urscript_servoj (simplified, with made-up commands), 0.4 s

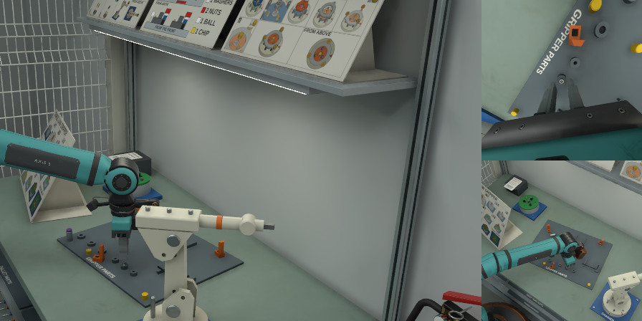R joints 45 -2 108 0 74 5, 462 -397 54, -1 0 -100, 77 64 0, 21. Base. Camera -455 -1405 797, 78 54 -33, 58 -81 4
servoj([0.7795, -0.0375, 1.8848, -0.0025, 1.2970, 0.0959])
rq_move(206)
set_base([0.000, 0.000, 0.0000])

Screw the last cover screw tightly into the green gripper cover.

servoj([0.7795, -0.0300, 1.9119, -0.0023, 1.2624, 0.0961])
set_base([0.000, 0.000, 0.0001])
